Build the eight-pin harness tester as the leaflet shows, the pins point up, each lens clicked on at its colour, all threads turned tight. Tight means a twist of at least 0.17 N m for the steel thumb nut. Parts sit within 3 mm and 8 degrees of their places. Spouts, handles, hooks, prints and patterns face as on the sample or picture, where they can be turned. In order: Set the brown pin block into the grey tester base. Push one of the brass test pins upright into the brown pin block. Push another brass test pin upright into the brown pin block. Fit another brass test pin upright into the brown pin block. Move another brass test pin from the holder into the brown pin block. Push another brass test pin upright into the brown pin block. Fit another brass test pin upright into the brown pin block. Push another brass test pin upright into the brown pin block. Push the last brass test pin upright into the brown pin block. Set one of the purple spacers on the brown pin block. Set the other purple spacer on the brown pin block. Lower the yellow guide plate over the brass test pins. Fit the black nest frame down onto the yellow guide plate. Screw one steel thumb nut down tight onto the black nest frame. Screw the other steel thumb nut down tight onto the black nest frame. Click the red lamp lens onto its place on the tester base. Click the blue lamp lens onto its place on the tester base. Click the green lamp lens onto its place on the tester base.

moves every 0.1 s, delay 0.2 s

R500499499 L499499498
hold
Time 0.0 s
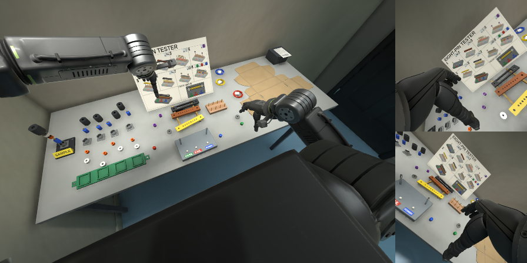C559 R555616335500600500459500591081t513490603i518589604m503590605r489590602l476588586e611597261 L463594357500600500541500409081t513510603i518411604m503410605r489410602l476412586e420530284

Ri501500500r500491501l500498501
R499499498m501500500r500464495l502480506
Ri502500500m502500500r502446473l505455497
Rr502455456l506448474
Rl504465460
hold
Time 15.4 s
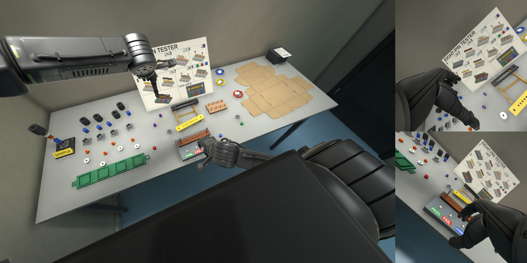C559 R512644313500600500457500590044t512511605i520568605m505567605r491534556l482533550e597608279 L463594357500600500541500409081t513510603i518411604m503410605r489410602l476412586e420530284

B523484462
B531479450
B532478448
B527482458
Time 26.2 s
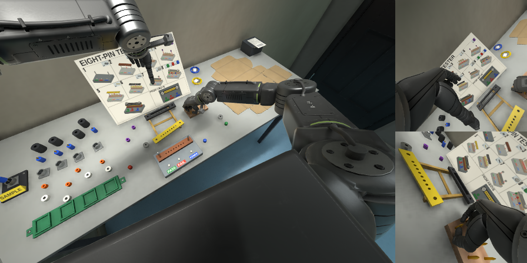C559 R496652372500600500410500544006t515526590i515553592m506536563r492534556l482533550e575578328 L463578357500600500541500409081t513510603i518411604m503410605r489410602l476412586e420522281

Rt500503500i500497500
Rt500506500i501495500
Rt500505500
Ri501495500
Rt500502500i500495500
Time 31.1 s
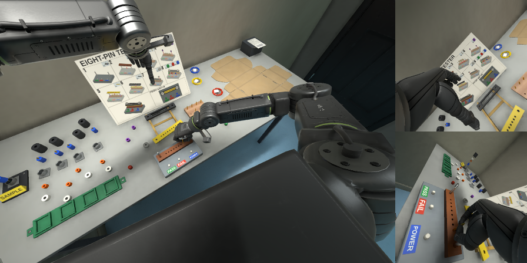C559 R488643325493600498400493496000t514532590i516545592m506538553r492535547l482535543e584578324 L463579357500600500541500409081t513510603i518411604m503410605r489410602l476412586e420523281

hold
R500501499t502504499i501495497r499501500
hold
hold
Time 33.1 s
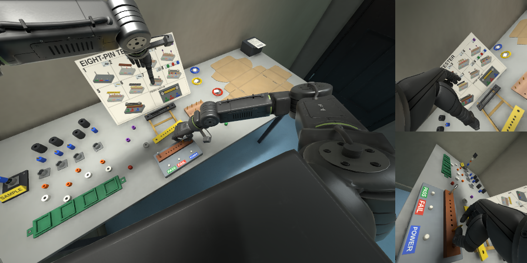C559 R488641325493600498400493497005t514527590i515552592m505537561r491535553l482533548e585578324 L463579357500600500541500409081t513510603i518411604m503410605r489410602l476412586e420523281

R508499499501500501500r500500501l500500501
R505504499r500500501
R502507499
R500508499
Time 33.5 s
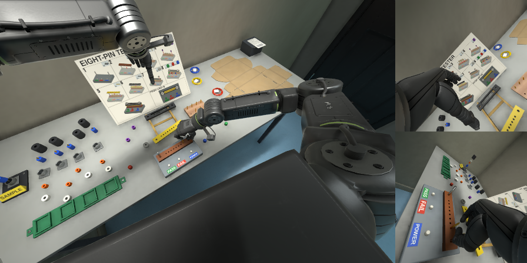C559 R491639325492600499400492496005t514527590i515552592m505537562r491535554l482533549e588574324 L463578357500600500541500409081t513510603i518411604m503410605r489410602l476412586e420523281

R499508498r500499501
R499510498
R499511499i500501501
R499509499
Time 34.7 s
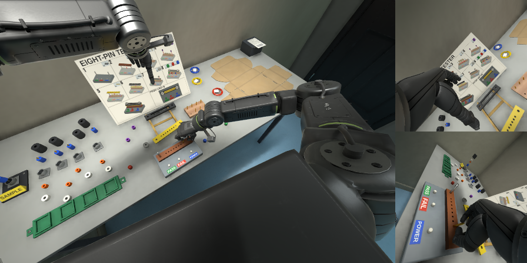C559 R491640326492600499400492497006t514527590i515553592m505537562r491533556l482533550e588575323 L463579357500600500541500409081t513510603i518411604m503410605r489410602l476412586e420523281

R489476545500500494500
R491494539500500495500
R494507525
R498510511
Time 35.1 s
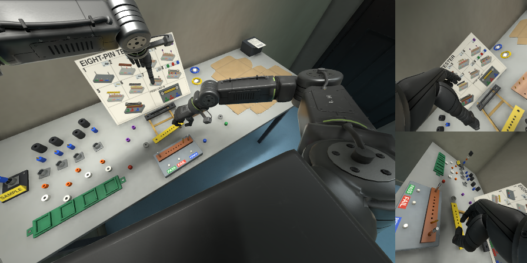C559 R489630339498600500400498496005t515527590i515553592m505537562r491533556l482533550e585570327 L463578357500600500541500409081t513510603i518411604m503410605r489410602l476412586e420523281

R500506503
hold
R499500498
hold
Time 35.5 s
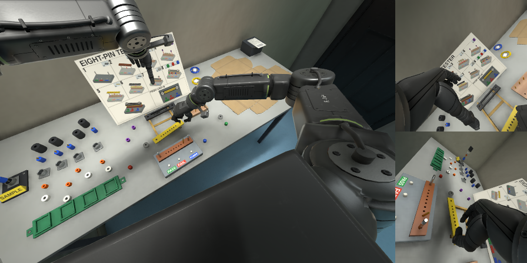C559 R488632343499600500400499496005t515527590i515552592m505537562r491533556l482533550e581570328 L463578357500600500541500409081t513510603i518411604m503410605r489410602l476412586e420523281

hold
hold
hold
hold
R500495490
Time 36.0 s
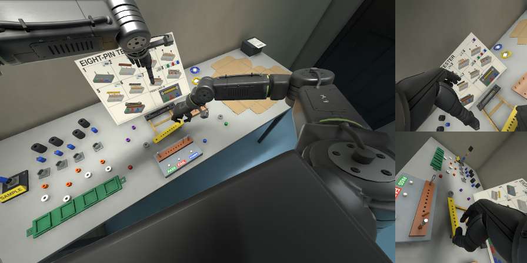C559 R488632343499600500400499496005t515527590i515552592m505537562r491533556l482533550e581570328 L463578357500600500541500409081t513510603i518411604m503410605r489410602l476412586e420523281

R500491480
R501488466
R501491459
R501500463e504500498
R501510475e499504499
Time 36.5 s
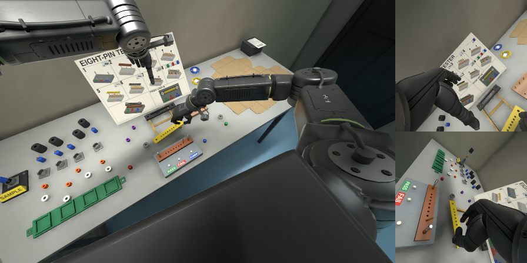C559 R488630338499600500400499497005t515527590i515552592m505537562r491533556l482533550e583570328 L463578357500600500541500409081t513510603i518411604m503410605r489410602l476412586e420523281

R500511488
hold
hold
R500500498500500499500
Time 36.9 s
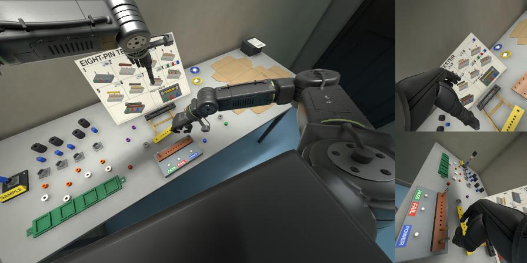C559 R488632329499600500400499497005t515527590i515552592m505537562r491533556l482533550e584570327 L463578357500600500541500409081t513510603i518411604m503410605r489410602l476412586e420523281

R500499498
hold
hold
hold
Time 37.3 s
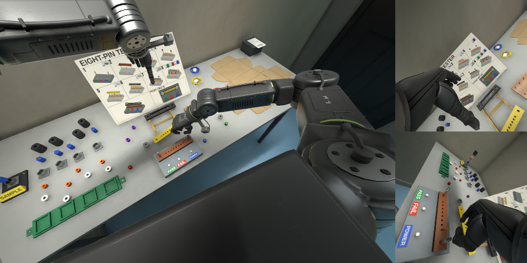C559 R488632328500600500400500497005t515527590i515552592m505537562r491533556l482533550e584571327 L463578357500600500541500409081t513510603i518411604m503410605r489410602l476412586e420523281

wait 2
R500506500500500504500t500504501i501495500
R501512501500500508500
R501518501500500508500t500504500i501494499
R501519500t500503500i500494500
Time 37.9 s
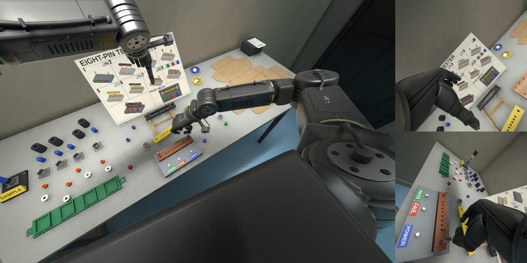C559 R488632328499600500400499496004t515527590i515552592m505537562r491533556l482533550e584571327 L463578357500600500541500409081t513510603i518411604m503410605r489410602l476412586e420523281

R500518499t500503500i500495500
R499515497i500496500
R500514495t500502501
R500513493t501502502
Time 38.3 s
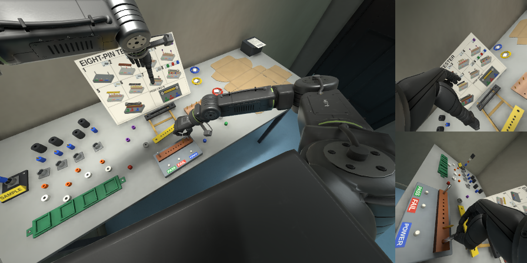C559 R488638329492600500400492496000t514533589i516545592m505537562r491533556l482533550e585573325 L463578357500600500541500409081t513510603i518411604m503410605r489410602l476412586e420523281

R500511491t504499501i501497498
R500506490500500501500t505500500i501495497m500500498r500501498l500501499
Rt506503499i501493496m500500497r500500497l501500498
Rt507503499
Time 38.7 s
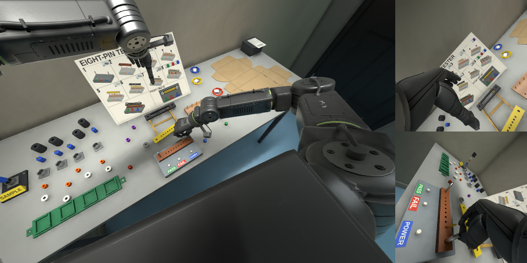C559 R488640328493600500400493496000t509536589i516544593m505537562r491533556l482533550e585575325 L463579357500600499541500409081t513510603i518411604m503410605r489410602l476412586e421523280

Rt507501501i500498499m500500497r500500498l501500498
Rt508500501i500501500m500500497r500500498l500500498
Rt508499502m500500499r500501499l500501499
R500503493t508500501m500500501l500500501
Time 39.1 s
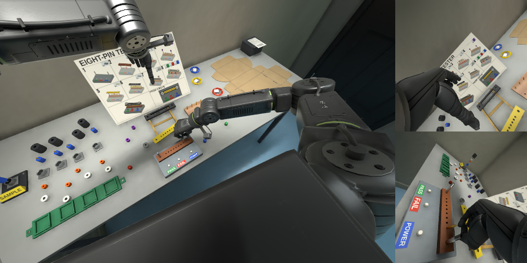C559 R488640327492600500400492495000t507537588i517540590m505537558r492534553l482533547e585575324 L463578357500600500541500409081t513510603i518411604m503410605r489410602l476412586e420522280

Rt508503500i500497499l500500501
Ri501497498m500500499r500501499l500500499
Ri501497499m500500498r500500498
Rt509500501i500501500m500500499r500500499
Rt508499502i499502501m500500501r500500501l500500501
Rm500500503r500500503l500500502
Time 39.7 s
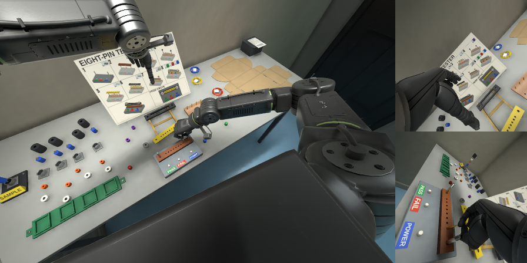C559 R488640327492600500400492495000t506537588i517539590m505537557r492535551l482533546e585575324 L463578357500600500541500409081t513510603i518411604m503410605r489410602l476412586e420522280

Rt509502501i500499500
Rt509503500i500498499m500500501r500500501
Rr500500499l501500500
Rt509500501i500501500r500500499
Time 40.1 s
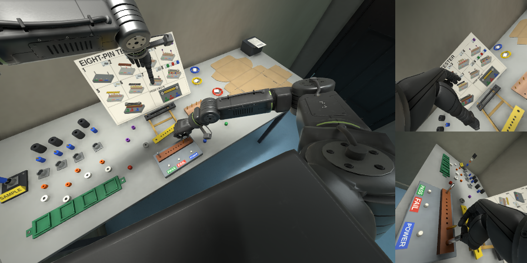C559 R488640327492600500400492495000t506537589i516541591m505536559r492534553l482533548e585575324 L463578357500600500541500409081t513510603i518411604m503410605r489410602l476412586e420522280

Rm500500501r500500501l501500501
Rm500500502
Rt509502500i500499500l500500501
Ri500498499m500501500
Rm500500499r500500499l500500499
Rt509501501i500500499
Rt509500501i500501501r500499500l500500499
Ri500501501m500500501l500500501
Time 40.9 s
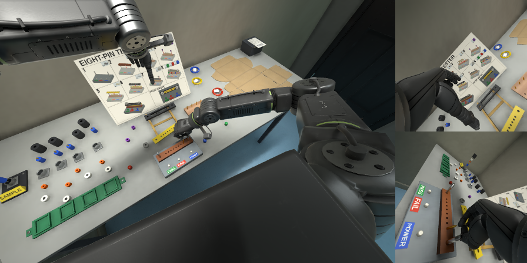C559 R488640327492600500400492495000t506537589i517540590m505537560r492535553l482533548e585575324 L463578357500600500541500409081t513510603i518411604m503410605r489410602l476412586e420522280

Rt509501500i500499500
R500504492i500500499
R501504491
R501504490
Rt509502500i500499500m500500499l500500499
Rt510503500i500498500m500500498r500501498l500500498
hold
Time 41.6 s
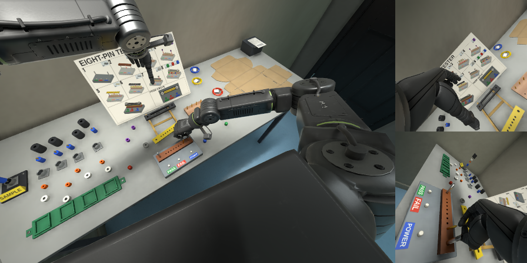C559 R488640327492600500400492495000t505537589i517541590m505537561r492534554l482533549e585575324 L463578357500600500541500409081t513510603i518411604m503410605r489410602l476412586e420522280

Rt510500501i500501500
R500503492t511504499i501496497m500500498r500501498l500501498
Rt510499502i499502501r500500499l501501499
Rt510500502m500500501r500500501l501500501
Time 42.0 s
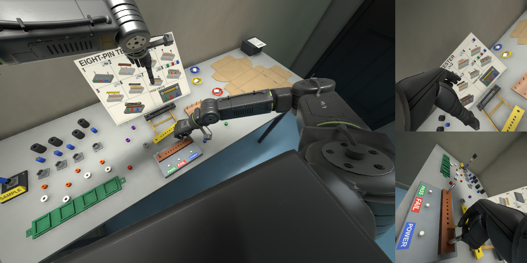C559 R488640326492600500400492495000t504538588i517539590m505537559r492534552l482533547e585575324 L463578357500600500541500409081t513510603i518411604m503410605r489410602l476412586e420522280

Rt510499502r500499502
Ri500501501m500500503r500499503l500499503
Rt511501501
Rt511502500i500499499
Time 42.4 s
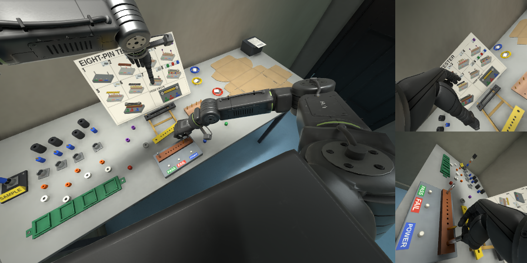C559 R488640326492600500400492495000t504537589i516541591m506537559r492534553l482533547e585575324 L463578357500600500541500409081t513510603i518411604m503410605r489410602l476412586e420522280

Ri500499499
hold
hold
hold
Rl500500499
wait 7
R500504490
R500504488
hold
hold
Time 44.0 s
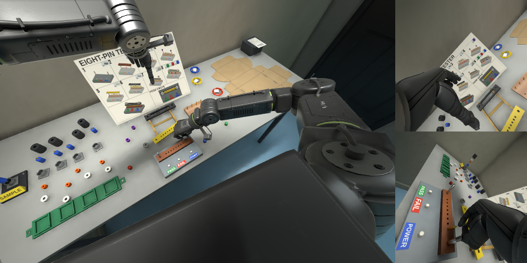C559 R488640326492600500400492495000t504537589i516541590m506536560r492534554l482533548e585575324 L463578357500600500541500409081t513510603i518411604m503410605r489410602l476412586e420522280

hold
Rt512501501
hold
hold
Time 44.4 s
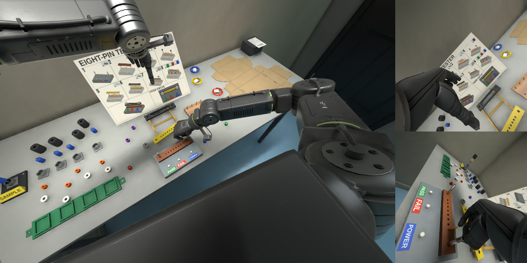C559 R488640325492600500400492495000t503537588i516541590m506536560r492534554l482533548e585575324 L463578356500600500541500409081t513510603i518411604m503410605r489410602l476412586e420522279

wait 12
R501503492
R501499491
R501496491
R500492491t512502501
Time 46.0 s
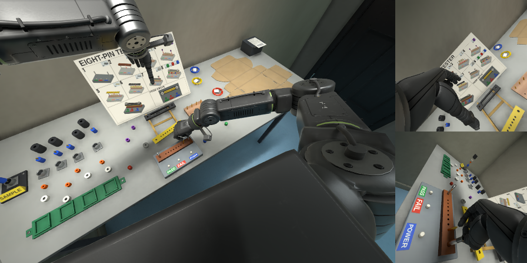C559 R488640325492600500400492495000t502537589i516541590m506536560r492534554l482533548e585575324 L463578357500600500541500409081t513510603i518411604m503410605r489410602l476412586e420522280

R500490492r500500499
Rt507497502i500501501r500501500l500500501
Rm500500501r500500501
Rt505498501i500502501
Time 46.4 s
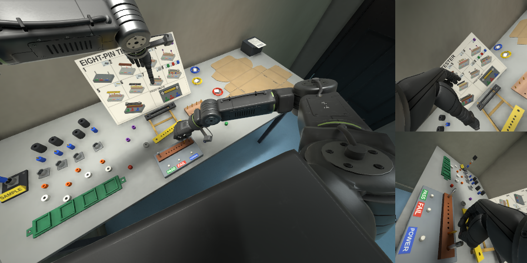C559 R488638324492600500400492496000t509538589i516540590m506536560r492534554l482533548e586575325 L463578357500600500541500409081t513510603i518411604m503410605r489410602l476412586e420522281

Rt504499500i500502500
R499499499
Ri501501500
Rt504501500i501500500m500500499r500500499l501500499
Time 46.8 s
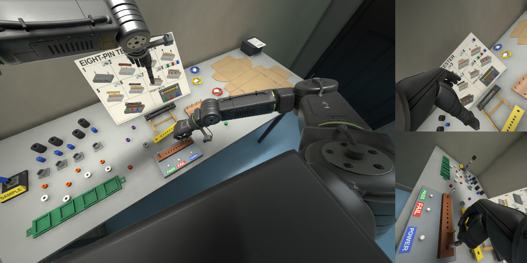C559 R488637324492600500400492496000t510536590i517541591m506536561r492534555l482533549e586575324 L463578357500600500541500409081t513510603i518411604m503410605r489410602l476412586e420523281

R500498499m500500498r500500498
R499493504500500499500t503497500i500503500m500500499r500500499
R499486510t503492500i499509501m500500501r500500501l500500501
R499479522500500497500t502488501i499513502m500500502
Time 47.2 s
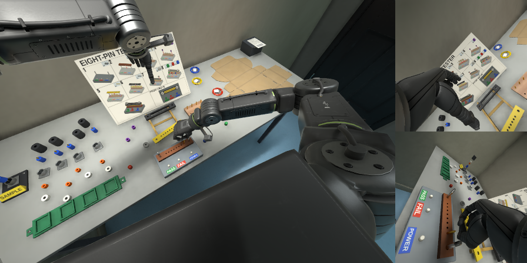C559 R488637324492600500400492496000t511537590i518541591m506537560r492534554l482533548e586575324 L463578357500600500541500409081t513510603i518411604m503410605r489410602l476412586e420522281

R499477532500500496500t501491500i498510501m500500502
R499481539500500495500t501495500l500500501
R498489540500500495500i499501500
R499500531500500496500t501500501
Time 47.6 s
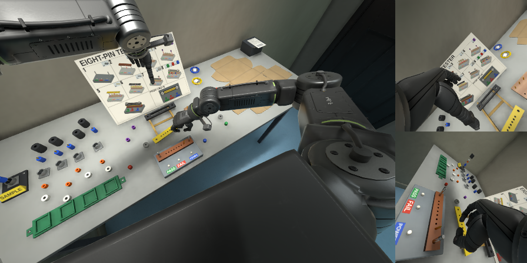C559 R488631333495600500400495496006t513526590i516553592m506536562r492534555l482533549e585571326 L463578357500600500541500409081t513510603i518411604m503410605r489410602l476412586e420523281

R499509518
R499510507501500499500
hold
Rt500501500i499499500
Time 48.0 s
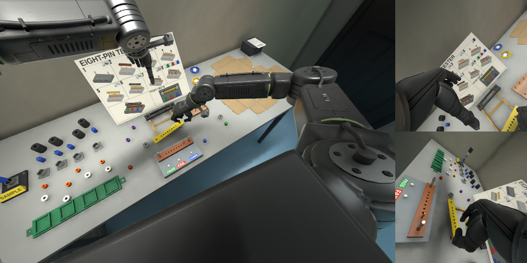C559 R488631343500600499400500496007t514525590i516554592m506536562r492534555l482533550e581569328 L463578357500600500541500409081t513510603i518411604m503410605r489410602l476412586e420522281

hold
hold
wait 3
R500495489
R501491479
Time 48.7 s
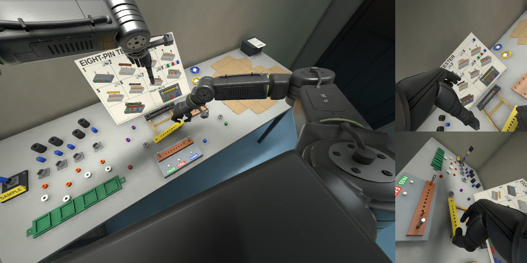C559 R488632343500600500400500496006t514526591i515553592m506536562r492534555l482533550e581570329 L463578357500600500541500409081t513510603i518411604m503410605r489410602l476412586e420523281

R501489466e507495498
R501491459e507495498
R501500464e503501498
R500509475
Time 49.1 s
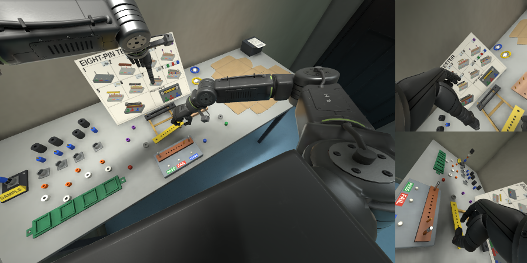C559 R488630336500600500400500496006t514526591i515553592m506536562r492534555l482533550e583569328 L463578357500600500541500409081t513510603i518411604m503410605r489410602l476412586e420523281

R500511488
hold
R500502498
hold
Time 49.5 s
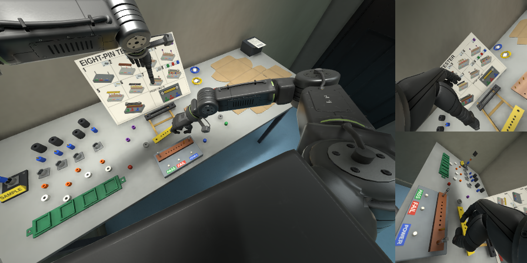C559 R488632328500600500400500496006t514526591i515553592m506536562r492534555l482533550e584570327 L463578357500600500541500409081t513510603i518411604m503410605r489410602l476412586e420523281

hold
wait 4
R501504496500500502500
R502509493500500504500
R504514490500500505500
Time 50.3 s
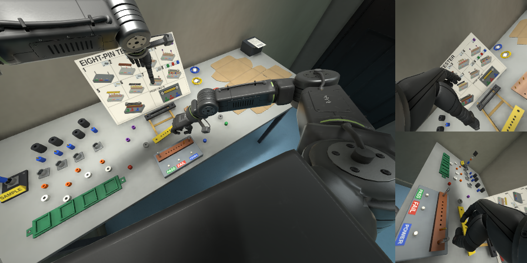C559 R489632328500600500400500496006t514526591i515553592m506536562r492534555l482533550e584570327 L463578357500600500541500409081t513510603i518411604m503410605r489410602l476412586e420522281

R505517489500500506500
R503518491
R501518495500500503500
R500516498
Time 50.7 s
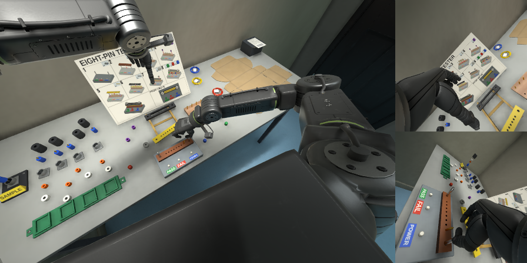C559 R490637325494600500400494496006t514526591i515553592m506536562r492534555l482533550e586573325 L463578357500600500541500409081t513510603i518411604m503410605r489410602l476412586e420522281

R500513499
R499508499
R499504499
hold
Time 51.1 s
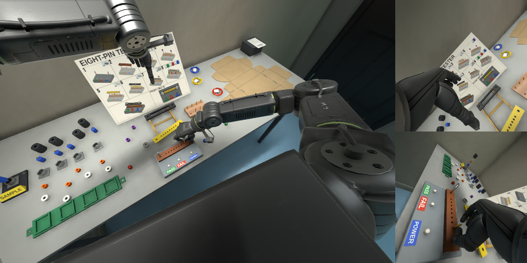C559 R490642325492600499400492496006t514526591i515553592m506536562r492534555l482533550e586575324 L463578357500600500541500409081t513510603i518411604m503410605r489410602l476412586e420523281

hold
Rt501500500
hold
hold
Rt500504500i501494500
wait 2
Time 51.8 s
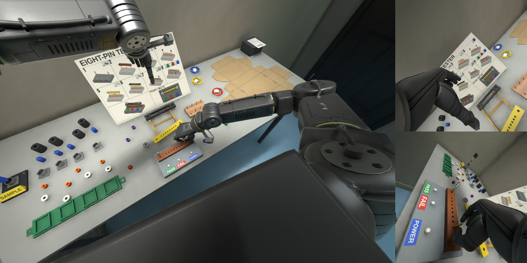C559 R490643325492600499400492496005t515527591i515553592m506536562r492534555l482533550e586576324 L463578357500600500541500409081t513510603i518411604m503410605r489410602l476412586e420523281

Rt499503500i500494499
Rt499503500i500495499
Ri500497500
Rt500500499i500499499
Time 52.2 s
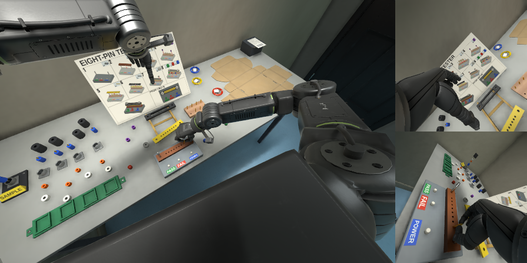C559 R490643325492600499400492496000t515530591i515546592m506536562r492534555l482533550e586576324 L463578357500600500541500409081t513510603i518411604m503410605r489410602l476412586e420523281

Rt501503497i501496497m500500499r500500499l500500499
R500500499t500504497i501495497m500500497r500500497l500500498
Ri501495497l501500498
R499499498t500503499i501496499m500500497l501500498
Rt500502499i501498499m500500497r500500498l501500498
R497500497
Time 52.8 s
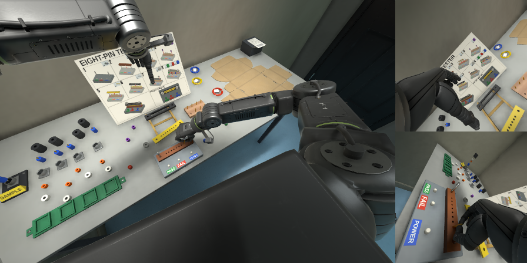C559 R490643325492600500400492496000t515531590i516545592m506537560r492534553l482533548e586576324 L463578357500600500541500409081t513510603i518411604m503410605r489410602l476412586e420523281

R497500497r500501499l500501499
R497500497
R498500498
hold
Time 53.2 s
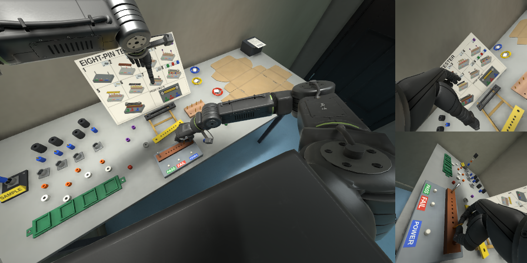C559 R489643324492600500400492496000t515531590i517545592m506537557r492534551l483533546e585576324 L463578357500600500541500409081t513510603i518411604m503410605r489410602l476412586e420523281

hold
hold
Rt500501500i500499500
Rt500499500i500499500
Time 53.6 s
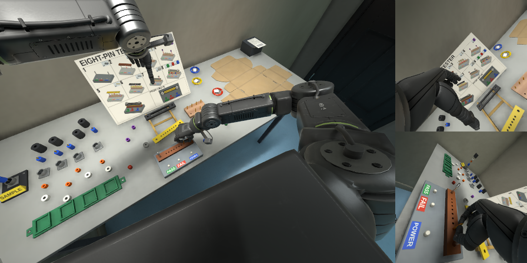C559 R489643324492600500400492496000t515531590i517545592m506537557r492534551l482534546e585577324 L463578357500600500541500409081t513510603i518411604m503410605r489410602l476412586e420523281

Ri500501500
Rt500498500i500502500
Rt500498500i500503500
Rt500497500i500503500
Rt500497500i499506500m500500501r500500501l500500501
Rt500499501m500500503r500500502
Rm500500504l500499502
Ri499501500m500500504l500499502
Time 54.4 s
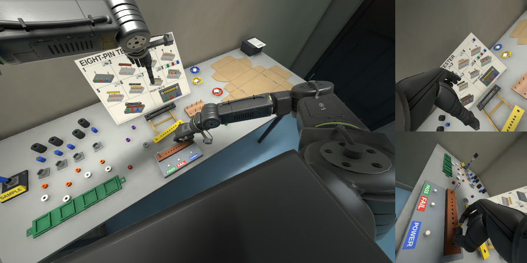C559 R489643324492600499400492496004t515527590i516550592m506537557r492534551l482534547e585577324 L463578357500600500541500409081t513510603i518411604m503410605r489410602l476412586e420523281

R500493499r499500502l500499502
R500483499
R499472506500500499500l500500501
R499464518500500497500r500500501
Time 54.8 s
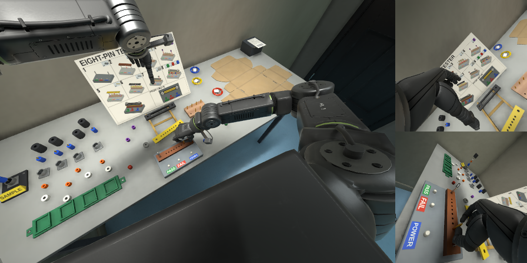C559 R489642324492600499400492496005t515527591i515552592m506536562r492534554l482533549e585577324 L463578357500600500541500409081t513510603i518411604m503410605r489410602l476412586e420523281

R498465532500500495500t500499500
R498471544501500494500
R498485543500500495500
R498501531500500496500
